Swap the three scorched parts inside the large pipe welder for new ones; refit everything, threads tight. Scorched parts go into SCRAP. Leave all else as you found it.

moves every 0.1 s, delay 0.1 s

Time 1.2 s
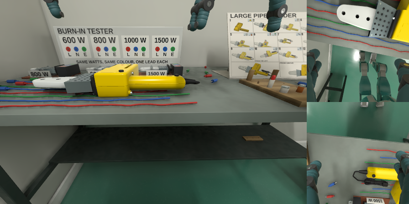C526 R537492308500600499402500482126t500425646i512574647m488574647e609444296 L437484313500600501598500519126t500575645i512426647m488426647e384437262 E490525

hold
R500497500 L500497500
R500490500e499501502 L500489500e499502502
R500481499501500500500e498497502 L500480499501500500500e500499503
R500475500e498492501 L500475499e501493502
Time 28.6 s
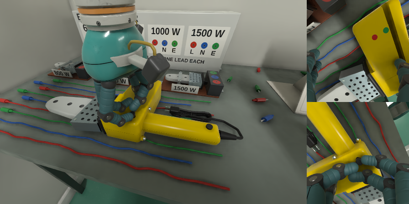C540 R489542293503600504433505426000t500492633i512513636m488492625e559470278 L478542323504600497566495425126t500575645i512426647m488426647e406475299 E514540

R500496500t500523480i500471478m500494496
R500495501t500520484i500474481m500496498
R500495501t500516488i500476484m500499500
R500494500t500515489i500478484m500499500
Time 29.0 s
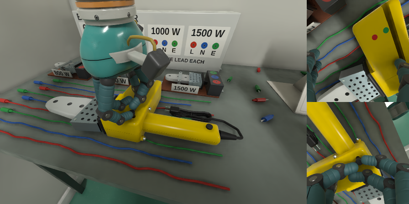C540 R489540293503600504432505426000t500492633i512513636m488493625e559469278 L478542323504600497566495425126t500575645i512426647m488426647e406475299 E514540

R500495500t500514490i500479485m500500501
R500497501t500513491m500501501
Ri500480487
Rt500512491
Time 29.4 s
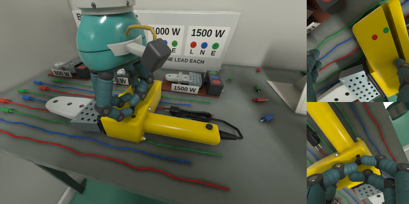C540 R489539293503600504432505426000t500491634i512512635m488493626e560468278 L478542323504600497566495425126t500575645i512426647m488426647e406475299 E514540

Ri500481487m500501501
R501498500 L498509499
R502485501 L499504499
R506471503m500502502 L500498499t500491502i500504500m500504500
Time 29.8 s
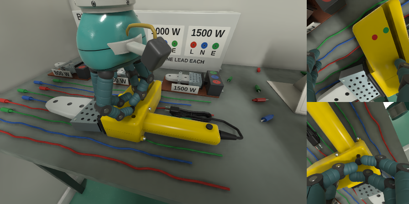C540 R489538293503600504432505426000t500491634i512512635m488493626e560467278 L478541323504600497566495425126t500575645i512426647m488426647e406475299 E514540

R521471509t500512492 L500491498503499504500t500487500i500512500m500512500
R537479515 L500485496503497503500t500490499i500512500m500512500
R546489519 L501485489502492502500t500493498i500511499m500511499
R550497521 L501490482500486501500t500495499i500511500m500511500
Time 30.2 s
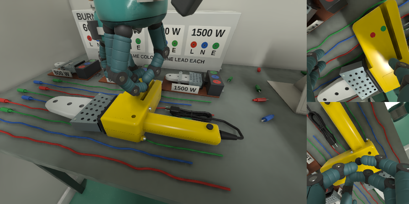C540 R501526298503600505432505426000t500491634i512512635m488493626e573461276 L478536321501600500569499428108t500562646i512438647m488438647e406471300 E514540

R551501521 L500495480500483501500t500495500i500504500m500504500e497494499
R550501521 L499498481500482501500t500494500i500505500m500505500
R550501522 L500500482500482500500t500501501i500504500m500504500
R551502522 L501501481499482500500t500485501i500517500m500517500
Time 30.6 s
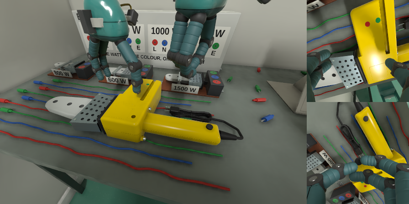C540 R526526308503600504432505426000t500491634i512512635m488493626e589460270 L478534312500600500587500451094t500556646i512446647m488446647e405470299 E514540

R551501521 L502501480499482500500t500498500i500501500m500501500
R550501521500500499500 L502501479500483500500t500493499i500504500m500504500
R550504521 L502501482500487501500t500505499i500493500m500493500
R548509520 L502500488499492501500
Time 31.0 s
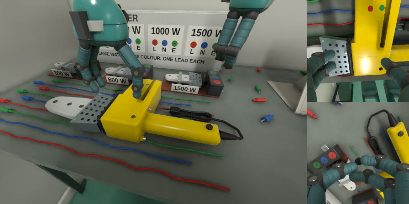C540 R548527317503600504433505426000t500491634i512512635m488493626e599461263 L479534303500600501596500473082t500551646i512451647m488451647e405471299 E514540

R540524517 L501500494499496500500
R530539513
R517549507 L500501500
R507551503
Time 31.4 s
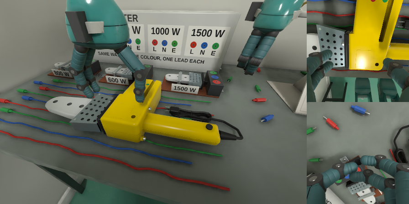C540 R562539323503600503432505426000t500491634i512512635m488493626e602469261 L479534302500600500597500477090t500554646i512447647m488447647e405471299 E514540

R502544502
R502532501
R500517500
hold
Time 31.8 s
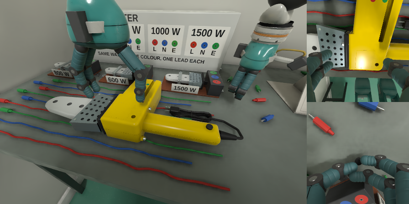C540 R563556323503600503433505426000t500491634i512512635m488493626e600477262 L479534302500600500597500477090t500554646i512447647m488447647e405471299 E514540

hold
hold
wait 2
R501504499
R501508499
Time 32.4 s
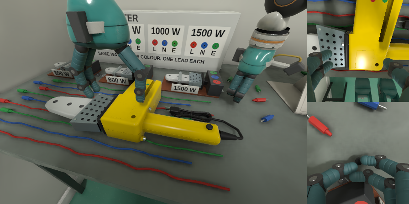C540 R563556323503600504433505426000t500491634i512512635m488493626e600477261 L479534302500600500597500477090t500554646i512447647m488447647e405471299 E514540

R500509500
R500507500500501500500
R500505500
R500505500
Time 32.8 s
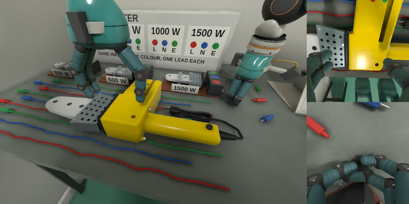C540 R563559323504600504432505427000t500491634i512512634m488493626e599478261 L479534302500600500597500477090t500554646i512447647m488447647e405471299 E514540

R500506500 L500501500
R500507499
Rt500512491i500482490
hold
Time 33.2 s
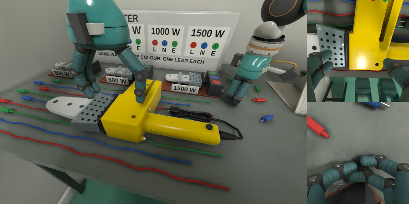C540 R563560324504600504432505427000t500489635i512508629m488493626e599479262 L479535302500600500597500477090t500554646i512447647m488447647e405472299 E514540

Rt500514489i500487496
Rt500512490i500499504
R500500500t500510492i500502505m500501502
R500501500t500502496i500508506m500509505
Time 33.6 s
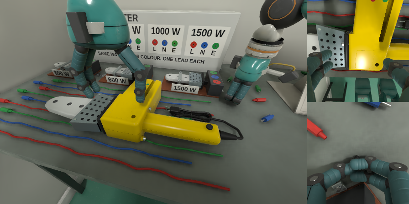C540 R563561323504600504432505427000t500493633i512497624m488495626e599479262 L479534302500600500597500477090t500554646i512447647m488447647e405471299 E514540

R500502500i500507506
hold
Ri500506506
Rt500502497
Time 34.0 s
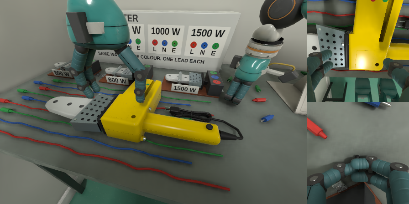C540 R563561323504600504432505427000t500493633i512498625m488497625e599479262 L479535302500600500597500477090t500554646i512447647m488447647e405472299 E514540

hold
hold
Rt500501497i500507506m500509506
Rt500496497i500513506m500514506
R500501500t500490498i500518506m500519506
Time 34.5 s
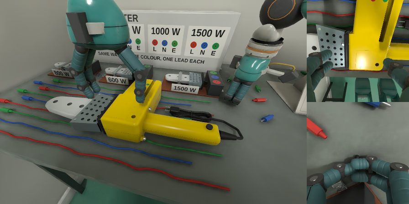C540 R563561323504600504432505427000t500492631i512500625m488501626e599479262 L479535302500600500597500477090t500554646i512447647m488447647e405472299 E514540

Rt500488499i500519506m500520506
Rt500491499i500518506m500513502
R501503499i500515505
Ri500507502
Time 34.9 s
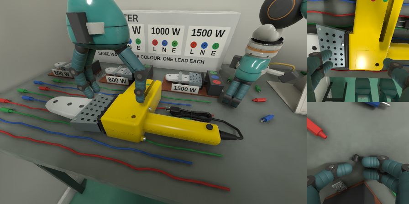C540 R563561323504600504432505427020t500481630i512519631m488517631e599479262 L479535302500600500597500477090t500554646i512447647m488447647e405472299 E514540

Ri500501500
R500499500i500497499
hold
hold
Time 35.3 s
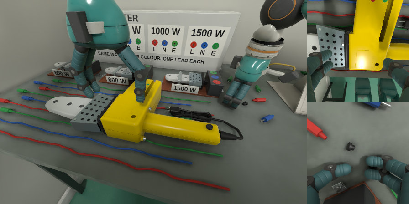C540 R563561323504600504432505427021t500481630i512519631m488518630e599479262 L479534302500600500597500477090t500554646i512447647m488447647e405471299 E514540

hold
hold
hold
R497488496500499500500
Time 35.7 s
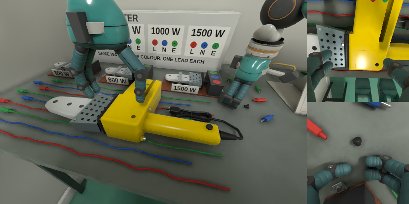C540 R563561323504600504432505427021t500481630i512519631m488518630e599479261 L479534302500600500597500477090t500554646i512447647m488447647e405471299 E514540

R492476491500497500500t500502498i500498499m500498499e507483499
R484467484500494500500t500503500i500497500m500497500
R476466476499492500500t500502499i500499499m500498499
R471470473500489500500t500504498i500497499m500497499
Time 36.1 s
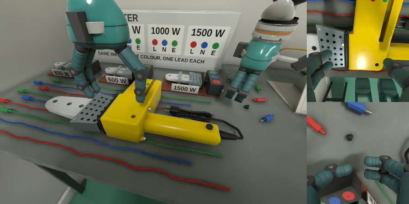C540 R556548316503600504438505422017t500483629i512517630m488516630e603471260 L479534302500600500597500477090t500554646i512447647m488447647e405471299 E514540

R468480470500486500500t500499500i500499500m500499500
R467490468499483500500t500502499i500497499m500498499
R465497467499482500500t500499501i500500501m500500501
R464501466499483500500t500503499i500498499m500498499
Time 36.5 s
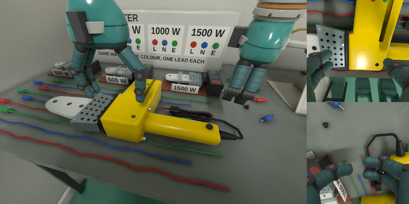C540 R542542303502600505459506409014t500484628i512515629m488514629e602468261 L479534302500600500597500477090t500554646i512447647m488447647e405471299 E514540

R464501466499485500500t500500501i500500501m500500501
R469500471500488500500i500500501
R477500478500492500500m500501501e489499507
R488501488500496500500t500499501
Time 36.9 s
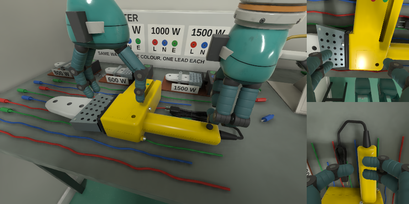C540 R528542290502600505477506403013t500485629i512515630m488514630e597469265 L479534302500600500597500477090t500554646i512447647m488447647e405471299 E514540

hold
R500501500499500501500
hold
hold
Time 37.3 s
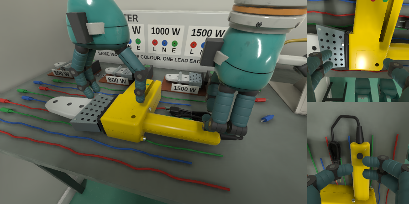C540 R527542289501600505478505403014t500484629i512515631m488515630e597469265 L479535302500600500597500477090t500554646i512447647m488447647e405472299 E514540

R500505500 L500505500
R500511499 L500511500
R500513498 L500513500
R499511498500499500500 L499512501
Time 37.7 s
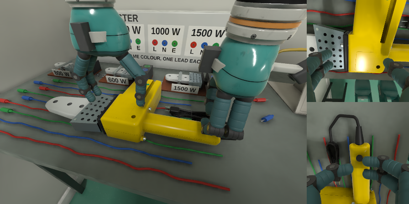C540 R527547288501600505478505403014t500484629i512515631m488515630e596471265 L479539302500600500597500477090t500554646i512447647m488447647e405474299 E514540

R499507499 L498510500
L498509499
L498510498
L497513498
